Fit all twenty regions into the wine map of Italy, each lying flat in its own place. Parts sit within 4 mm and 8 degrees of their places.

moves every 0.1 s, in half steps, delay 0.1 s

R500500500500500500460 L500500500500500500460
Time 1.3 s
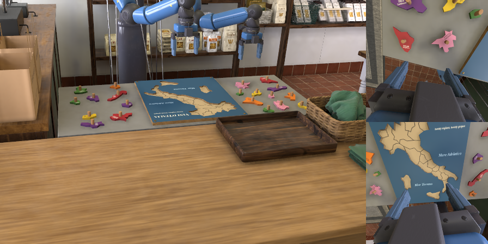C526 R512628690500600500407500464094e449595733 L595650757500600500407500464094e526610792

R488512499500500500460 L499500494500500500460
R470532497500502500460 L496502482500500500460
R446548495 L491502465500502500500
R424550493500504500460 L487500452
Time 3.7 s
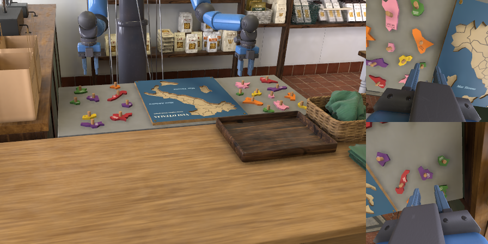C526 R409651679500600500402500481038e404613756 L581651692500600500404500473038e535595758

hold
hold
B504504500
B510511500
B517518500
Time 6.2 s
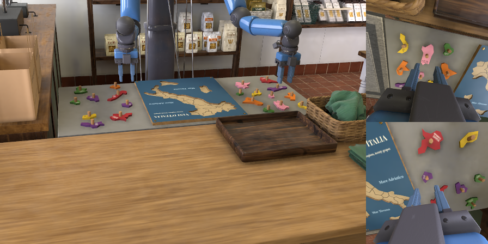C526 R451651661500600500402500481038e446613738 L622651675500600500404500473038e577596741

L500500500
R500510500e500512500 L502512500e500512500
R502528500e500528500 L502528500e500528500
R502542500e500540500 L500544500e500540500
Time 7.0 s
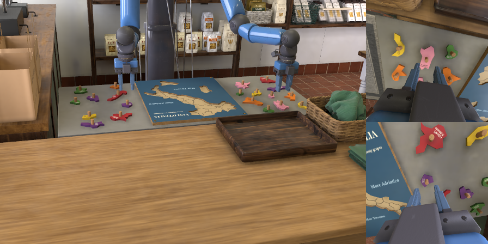C526 R450662661500600500402500481038e446623739 L622662675500600500404500473038e576605741

R502526500e500538498 L500526500e500538500
hold
R500500500
hold
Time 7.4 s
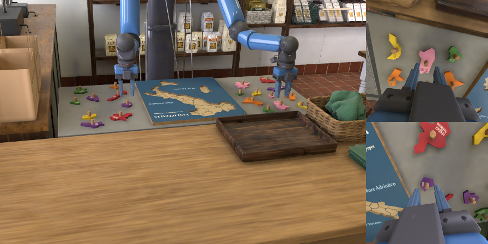C526 R450668661500600500402500481038e446630738 L622668675500600500404500473038e576613741

hold
hold
L502520500500500500491
L504538500
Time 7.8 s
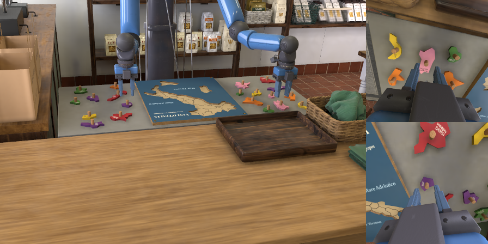C526 R450668661500600500402500481038e446630738 L622668675500600500404500473038e576612740

L502540502
L500530500
L500522500
L500514500500500500472
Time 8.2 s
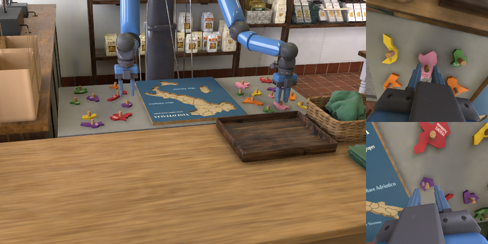C526 R450668661500600500402500481038e446630738 L622676675500600500404500473029e577612740

hold
hold
hold
L500498500
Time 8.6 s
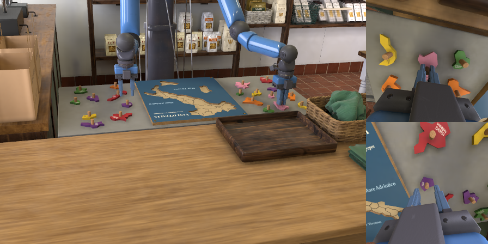C526 R450668661500600500402500481038e446630738 L622677675500600500404500473011e577612740

L500486500
L498472502
L489462507
L477458510
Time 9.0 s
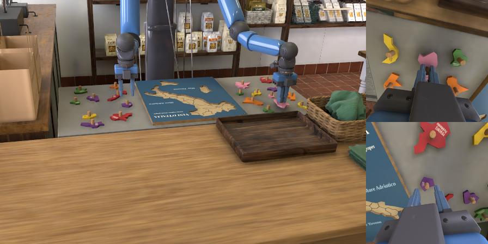C526 R450668661500600500402500481038e446630738 L622673675500600500404500473011e577612740

L458464518
L437474528
L412488538
L393496546
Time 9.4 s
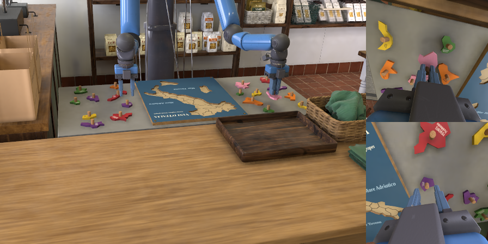C526 R450668661500600500402500481038e446630738 L611666680501600500404501473011e571617746

L387500549500498500500
L385500551
L385502551
L383502551
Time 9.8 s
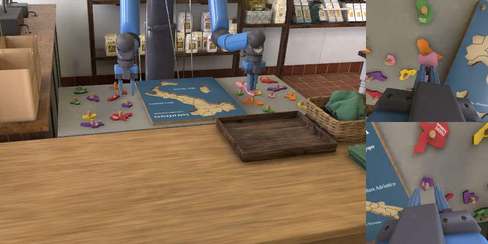C526 R450668661500600500402500481038e446630738 L586666690501600499404501472011e557626760

L385502549
L385502549
L385502551
L387500549502498502500
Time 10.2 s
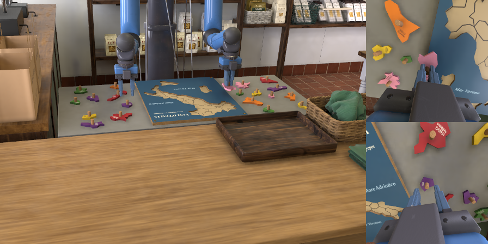C526 R450668661500600500402500481038e446630738 L561666701501600500404501472011e548630775

L401500543
L420502534
L443506525
L462508516
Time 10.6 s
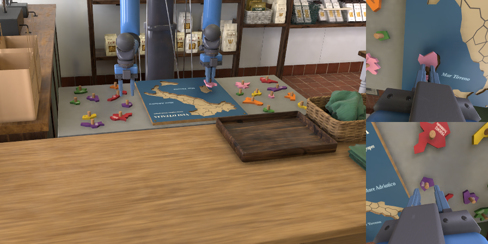C526 R450668662500600500402500481038e446630738 L541666710501600500404501471011e546630785

L481506506
hold
hold
L500500500
R500502500500500500491 L500502502
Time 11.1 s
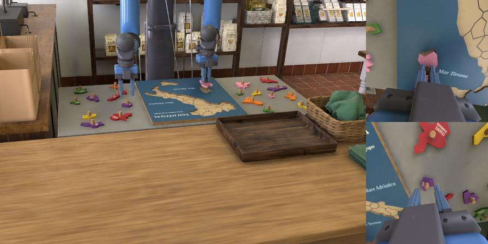C526 R450668661500600500402500481038e446630738 L538667711500600500404500471011e546630787

R502518500 L498516502
R504536500 L498530502
R502538500 L500532500
R500530500 L500526500
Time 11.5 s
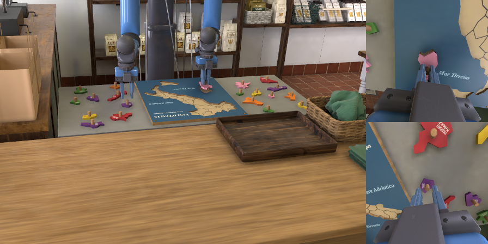C526 R451672661500600500402500481029e446630739 L538671711500600501404501471011e546630788

R500520500 L500520500
R500514500500500500472 L500512500498500500514
L500506500
L500502500
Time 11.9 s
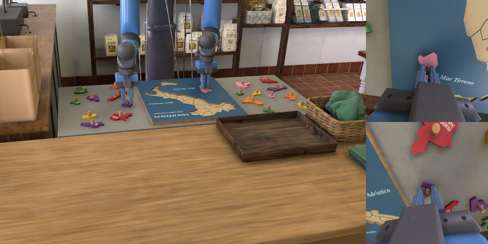C526 R451677661500600501402500481015e446630740 L538675711500600500404500471011e546630789

hold
R500500500
hold
R500498500 L500496500
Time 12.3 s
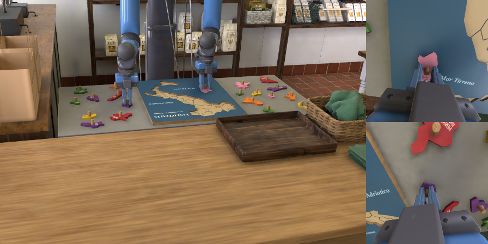C526 R451677661500600501402500481012e446630740 L538676711500600500404500471025e546630789

R500486500 L500480500
R502472500 L502464500
R506462503500494500500 L506464503500502500500
R514458505500484500500 L511474507502508500512
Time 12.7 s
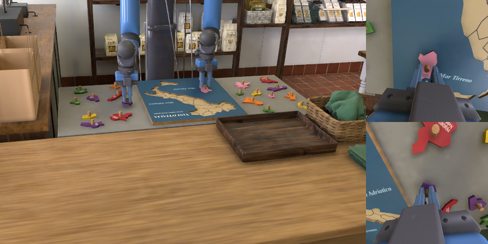C526 R451674661500600500402500481012e446630740 L538672711500600500404500471025e546630789

R529464509500472500500 L523488512502514500500
R543474512500460500500 L536496518500520500500
R559486518500446500500 L552500527500530500500
R572496523500432500500 L561500532500536500500
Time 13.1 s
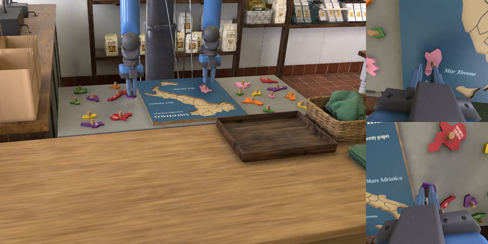C526 R457667663499600500408499462012e446630739 L543668713500600500402500481032e546630791

R578500526500426500500 L565500534500538500500
R576500523500426498500 L567500535500538498500
R576500523502428498500 L567500535500538498500
R576500523502428500500 L567500533500538498500
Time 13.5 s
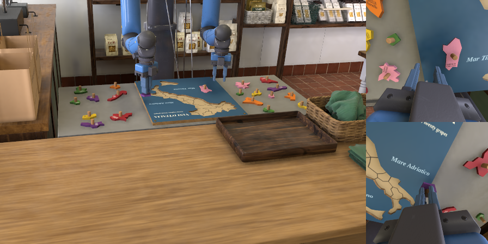C526 R473666668499600499441499420012e447630741 L557668721500600500400500509037e544629797

R576500523500426500500 L567500533500538500500
R578500524500426498500 L567500535500540500500
R578498524500426498500 L567504535500540498500
R574500523500428498500 L565510532500538498500
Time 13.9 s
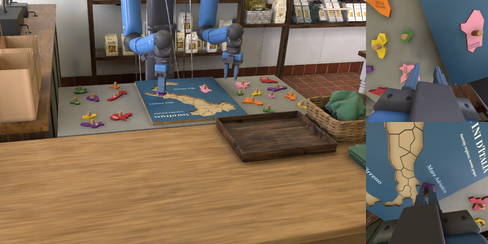C526 R490666674499600500493500400012e450630739 L571668728499600500407499538037e539629799

R564502520500438498500 L556514527500532498500
R553502517500450500500 L546514523500526498500
R537504512500464500500 L532510517500520498500
R525504506500476498500 L521506510500512498500
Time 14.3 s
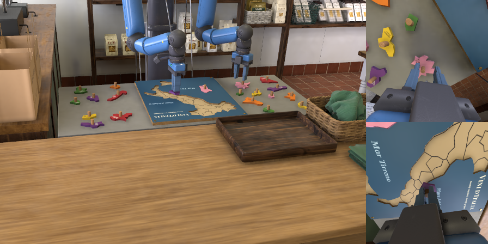C526 R504667678499600499539500408012e454629737 L584671734500600499420500560037e537629797

L510502505
R502500502
R500500502500500500500
R500500500 L500500500
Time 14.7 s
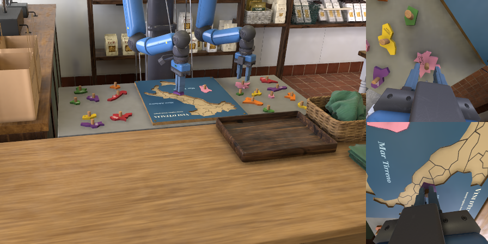C526 R508667679500600499549499413012e455629736 L587672736500600499423500564037e536629797

R500502500 L502502500500502500491
R500516502 L502512500
R500530504 L500520500
R500530502 L498520502
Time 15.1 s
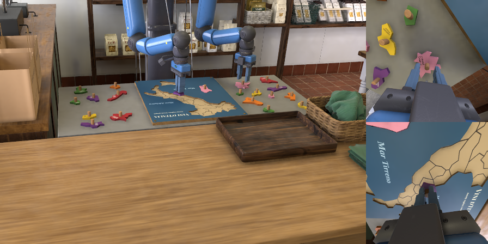C526 R508669679500600499549500413012e455629736 L587673736500600499424501564029e536629797

R500524502 L500518502
R500518500 L500514500
R500512500500500500514 L500508500500500500472
hold
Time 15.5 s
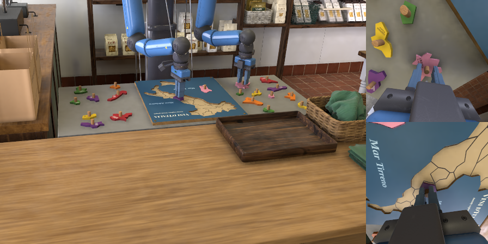C526 R508675680500600500549500413012e454629737 L587677736500600499424501564028e536629797

R500502500
hold
hold
hold
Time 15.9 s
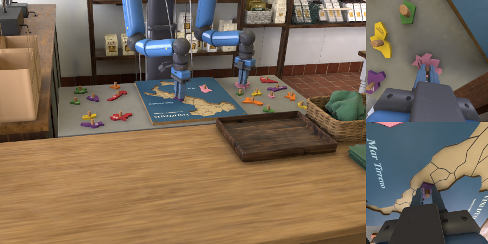C526 R508675680500600500549500413026e454629737 L587677736500600500424500564011e536629797

R500496500 L500498500
R500480500 L500486500
R498464500 L498472498500498500500
R490466499 L495462491500492500500
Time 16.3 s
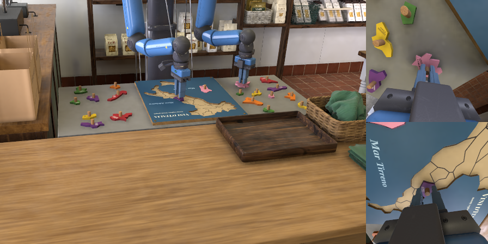C526 R508672680500600499549500413026e454629737 L587675736500600499423500564011e536629797

R478476500500500500512 L492458481500486500500
R458488500 L483464464500474500500
R438496498 L473474447502460500500
R412500497 L463486426500444500500
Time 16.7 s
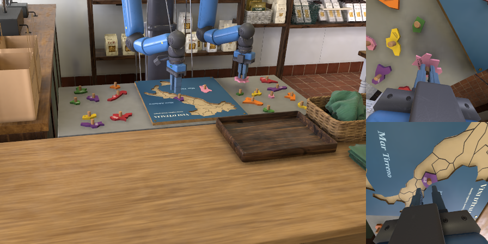C526 R501668679500600499549499413034e452629739 L584667730501600500414501551011e539629795

R394502496 L456496411500432502500
R386502497 L453500405500428502500
R386500497 L453500403498426502500
R386500497 L453500401498426500500
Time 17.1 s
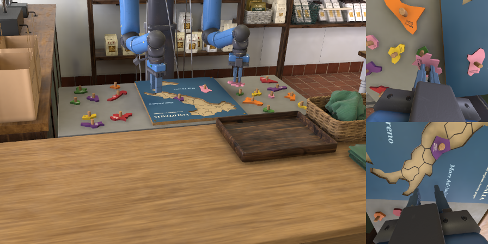C526 R478668679501600500549499413038e445630747 L574666711501600501400501503011e546630784

R386500497 L453498403498426500500
R386500497 L453498403498426502500
R384500495 L453500401498426502500
R384500495 L453500401500426500500
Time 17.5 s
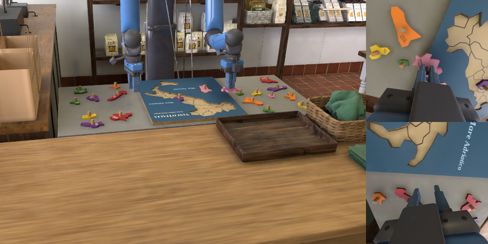C526 R453668678501600500549499413038e444630755 L564666690500600500414501449011e549628768

R384500497 L453500403500424500500
R384500497 L453500401498424500500
R388502495 L455500403498428502500
R400510496 L460500416498438502500
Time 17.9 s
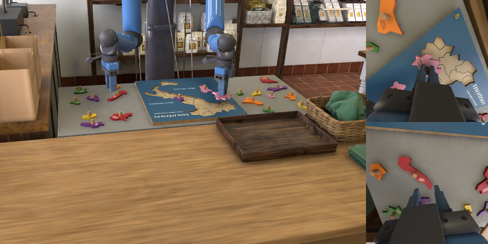C526 R428668677501600500549499413038e447630753 L554666668501600501454501411011e549622748

R418516498 L468500433498448500500
R442516498 L478502454498462500500
R464510499 L487506471498476500500
R482504498 L495504485498488500500
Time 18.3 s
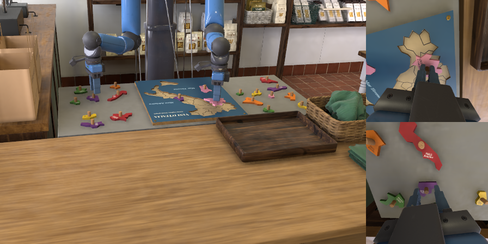C526 R412671677501600500549499413038e446630748 L547667655500600501487501401011e546615735

hold
hold
hold
hold
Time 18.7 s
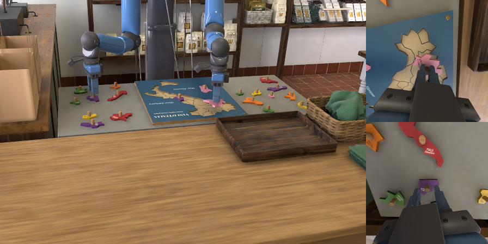C526 R411672676500600500549500413038e445630747 L547667654500600500491500400011e546614733

hold
R500510500500500500491 L498516500
R500522500 L498532500
R500524500 L500532500
R500518500 L500526500
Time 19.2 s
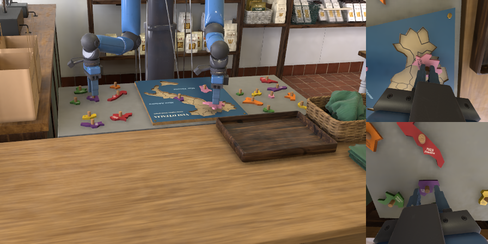C526 R411674676500600500549500413038e445630747 L547671654500600500491500400011e546614733

R500512500 L500518500
R500508502500500500471 L500510500500500500514
L502504500
R500500500
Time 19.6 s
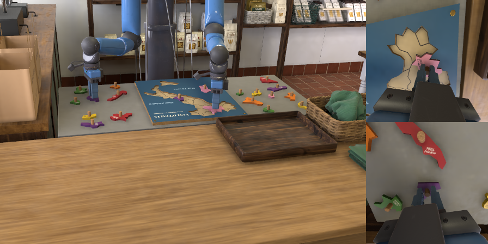C526 R411677676500600500549500413015e446630748 L547675653500600500491500400011e546614733

hold
R500496500 L500498500
R500484500 L500482500
R502472500 L500464502
